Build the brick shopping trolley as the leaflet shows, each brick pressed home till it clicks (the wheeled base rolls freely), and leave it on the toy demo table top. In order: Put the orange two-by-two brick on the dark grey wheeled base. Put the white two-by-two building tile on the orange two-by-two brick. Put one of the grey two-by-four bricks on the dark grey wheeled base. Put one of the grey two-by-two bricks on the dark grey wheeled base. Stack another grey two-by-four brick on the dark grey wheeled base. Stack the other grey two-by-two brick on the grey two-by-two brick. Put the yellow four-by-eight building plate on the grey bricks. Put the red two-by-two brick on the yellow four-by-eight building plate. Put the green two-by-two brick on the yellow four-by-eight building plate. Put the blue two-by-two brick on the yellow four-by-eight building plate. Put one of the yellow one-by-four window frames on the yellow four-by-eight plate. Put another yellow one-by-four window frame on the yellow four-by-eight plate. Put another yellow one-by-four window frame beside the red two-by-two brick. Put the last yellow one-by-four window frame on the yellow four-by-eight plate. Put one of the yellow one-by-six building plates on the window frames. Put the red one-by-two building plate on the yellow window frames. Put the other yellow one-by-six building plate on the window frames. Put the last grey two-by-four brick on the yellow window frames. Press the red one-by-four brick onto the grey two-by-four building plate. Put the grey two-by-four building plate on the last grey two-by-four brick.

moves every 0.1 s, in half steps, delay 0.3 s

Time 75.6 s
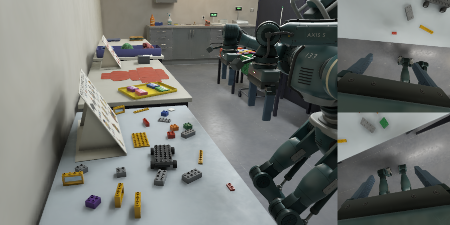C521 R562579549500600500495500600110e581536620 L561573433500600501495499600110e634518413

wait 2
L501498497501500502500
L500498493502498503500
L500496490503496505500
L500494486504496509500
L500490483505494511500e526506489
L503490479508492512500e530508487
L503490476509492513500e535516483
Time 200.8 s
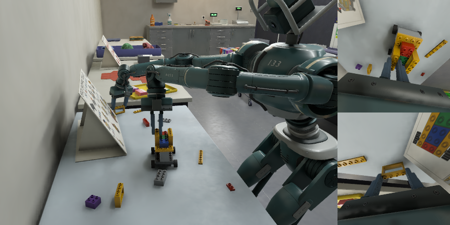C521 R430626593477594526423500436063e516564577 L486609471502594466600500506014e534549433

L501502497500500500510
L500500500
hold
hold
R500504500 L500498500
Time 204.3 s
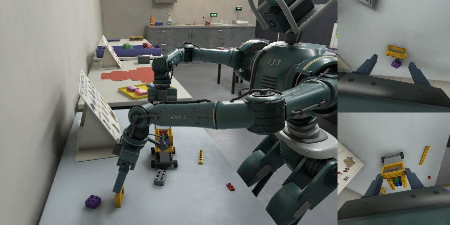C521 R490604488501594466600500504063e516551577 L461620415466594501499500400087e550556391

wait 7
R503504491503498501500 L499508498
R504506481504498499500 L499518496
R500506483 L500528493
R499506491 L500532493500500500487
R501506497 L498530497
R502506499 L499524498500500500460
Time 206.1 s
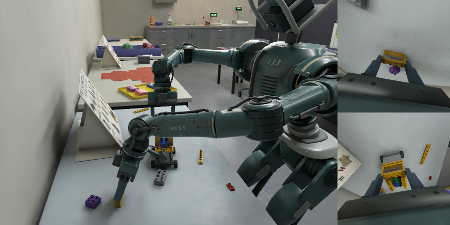C521 R491606485501594467600500505063e515552574 L461628414466594501499500400063e550560391

R503506501499498513500
R502504499500500507500
R498504501501500497500
R498504501501500494500
hold
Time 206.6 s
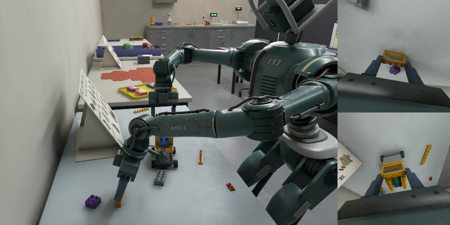C521 R491607485499594467600503505063e515552574 L461628414466594501499500400062e550560391

hold
R497506499502500492500
R496508498502500489500
R500508500502500503500
R504508502500500517500
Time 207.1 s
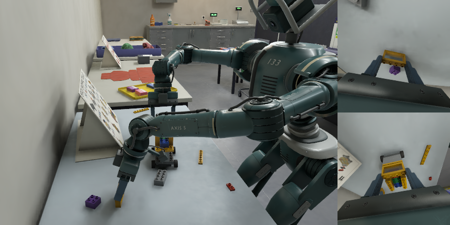C521 R491607485501595467600500505063e515552574 L461628414466594501499500400062e550560391

R500508500501500504500
R494506499501500487500
R497506499501500494500
R503506501500500510500
R501506502502500506500
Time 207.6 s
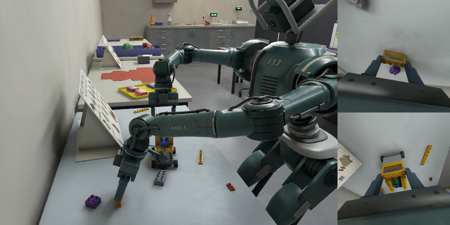C521 R491607485501595468600500505063e515552574 L461628414466594501499500400062e550560391

R496508501501500494500
R497508499
R500506500502500503500
hold
R498508501500500500500
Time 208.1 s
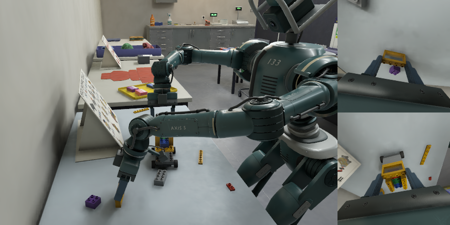C521 R491607485503594467600499505063e514553573 L461628414466594501499500400062e550560391

hold
hold
hold
hold
hold
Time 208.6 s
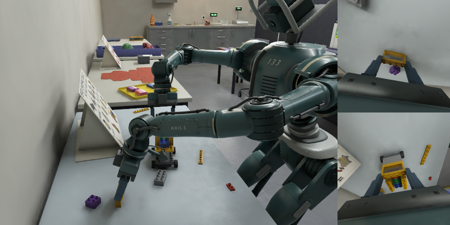C521 R491607485502594467600500505063e515553574 L461628414466594501499500400062e550560391

R500508500503500501500
hold
hold
hold
R501504502
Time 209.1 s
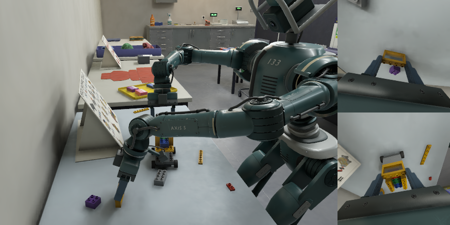C521 R491607485502594467600500505063e515553574 L461628414466594501499500400062e550560391

R501502502500500500500
R500502500
R500500500500500500510
hold
hold
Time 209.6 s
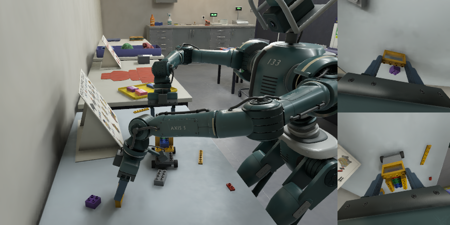C521 R491607485502594467600500505063e515553574 L461628414466594501499500400062e550560391

hold
R499498498
R499486498 L500490500
R499476503 L501474502500498500500
R496480519 L507450510500486500500
R493492539e512492535 L515434519500470500500
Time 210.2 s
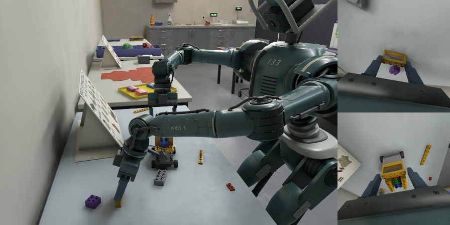C521 R491607485502595467600500505073e515553574 L461628414466594501499500400062e550560391

R486504565500506500500e518496548 L528432534500446500500
R482512583502510499466e527502564 L540436548500424500500e490448517
R477518598503518501500 L551448560500412500500e482454530
R476520603504524499500 L556456568500410500500e473462542
R475524605506528498500 L561474572500408500500e468474553
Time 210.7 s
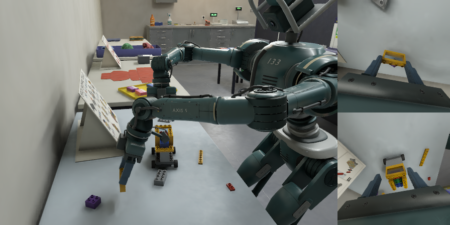C521 R489604493501595467600500504073e517550580 L464615418466594493521501402062e550553390

R474522603506530498500 L561482575500408500500e469480558
R475524605504530499500 L564486580502408499500e468486563
R475524605504530499500 L564486580502412499500
R473524606506530498500 L560490573500426500500
R473524606506530498500 L548498564500446500500
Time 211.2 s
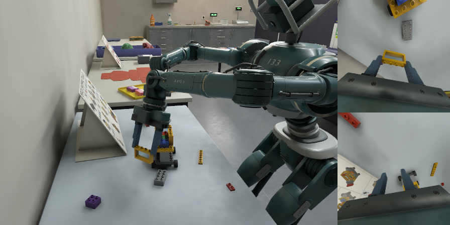C521 R482609520495596471598500481039e527552598 L479605436482594470586500450062e544544402

R472526604506528498500 L531508542500472500500
R471526602506528498500 L517516522503490501500
R471526602505530497500 L506514508
R470524601505530497500
R469524604505530497500e513500513 L500502500500500500500
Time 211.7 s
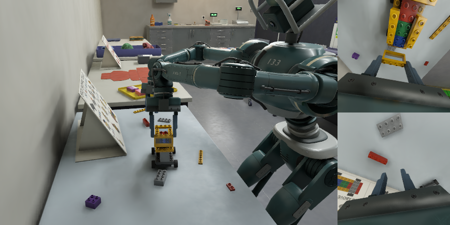C521 R475616549489597478589500455039e538555610 L493604454501594465600500505062e538544414

R468526602503530498500e510498508
R467524600503528498500
R466524603505526497500
R468522592503518498500
R472518580503510501500
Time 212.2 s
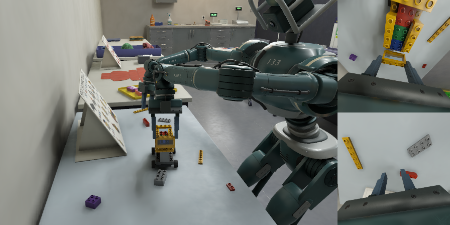C521 R467623576487598485574499432039e543556614 L494606455502594466600500506062e538545414

R479514561
R486508539500502500500
R494504519
hold
hold
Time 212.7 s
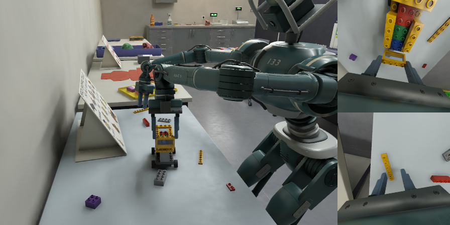C521 R460628600487599489563500422039e540559612 L494606455502594466600500506062e538545414

R499500498
hold
hold
hold
R500510500 L497504509
R499520498500500500487 L494510516501500497500
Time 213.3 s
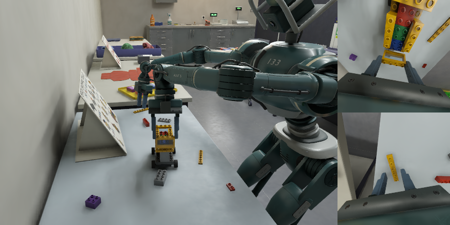C521 R459629602487599489563500422039e540559611 L494606455502594466600500506062e538545414

R500526500 L495510513
R500524500501500502462 L497506507
R500514500 L499506503
R500506500 L501508502
L503506501
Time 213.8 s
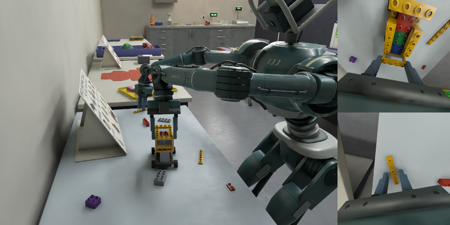C521 R459633602487599489563500422025e539560611 L493607457503594466600499506062e537546416

L503504501
L500504500499502496500
L497504499500502493500
L500506500501500502500
L503506501501500512500
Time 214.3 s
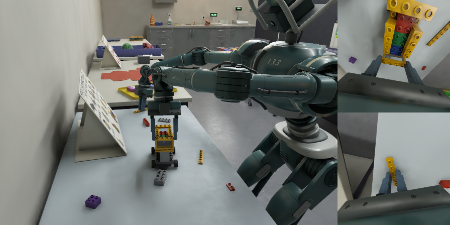C521 R459634602486598490563500422015e539561611 L494608458503594466600499506062e537546416

L502504499500500507500
L499504498501500497500
L498504501501500494500
hold
hold
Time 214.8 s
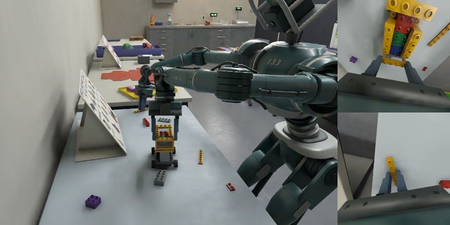C521 R459634602486598490563501422015e539561611 L494608457500594466600501505062e537546416

hold
L497506499500500490500
L497508499501500487500
L500508500499500503500
L504508499500500517500
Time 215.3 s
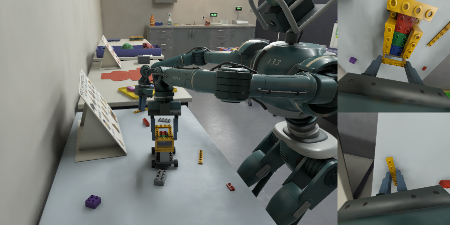C521 R459634602486598490563501422015e539561611 L494608458502594467600500505062e537547416

L502508499501500504500
L497506499501500487500e498500511
L498506501502500496500
L503506501500500510500
L501506497501500504500
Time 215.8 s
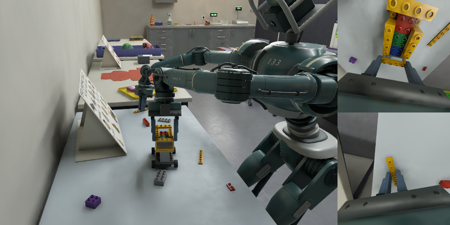C521 R459634602486598490563501422015e539561611 L494609457503594466600499505062e537547416

L496508498501500494500
L497508499
L501508502499500503500
hold
L499508498
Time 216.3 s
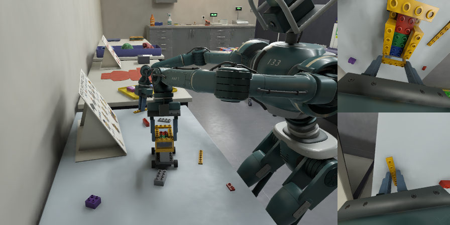C521 R459634602486598489563500422015e539561611 L493609457503594466600498505062e537546417

L499508498502500499500
hold
hold
hold
hold
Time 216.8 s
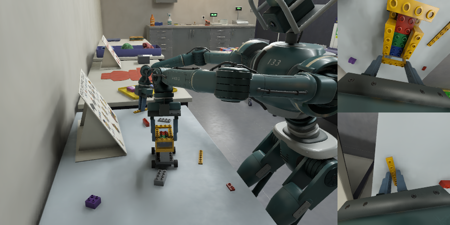C521 R459634602486598490563501422015e539561611 L494609457503594466600499505062e537546417

hold
L500506500
L500504500
L500502500500500500500
L500500500500500500510
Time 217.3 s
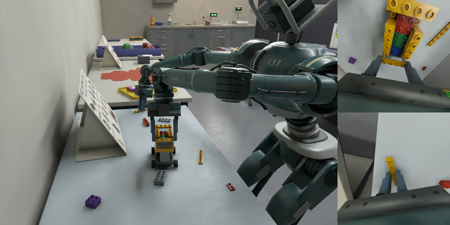C521 R459634602486598490563501422015e539561611 L494609457503594466600499505062e537546416

hold
hold
hold
R500500500 L498498501
R500488500 L498488501
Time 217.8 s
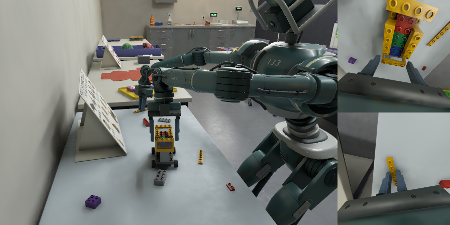C521 R459634602486598489563500422015e539561611 L494609457503594466600499505072e537546416

R499470496 L502476499
R505446479 L510474493
R512430460499496498500 L520480484
R517428440499490498500 L540490473503498501500
R522436422500486500500e506472505 L558498460504494499466e530488434
R527448411500482500500 L569512453506492501500
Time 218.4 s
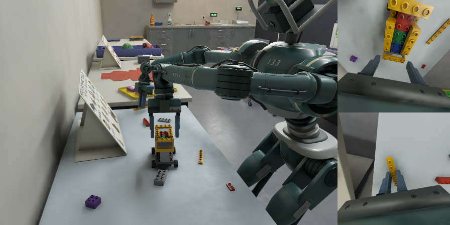C521 R459628600486598489563500422015e540559612 L494605457503594466600499505072e537545415

R529454405500478500500 L578524451508490502500
R528464403499476498500 L580538455510490500500
R529466400499476498500 L578548459510490500500
R529472400500476500500 L578552461507490500500
R530476402500476500500 L579550463507490500500
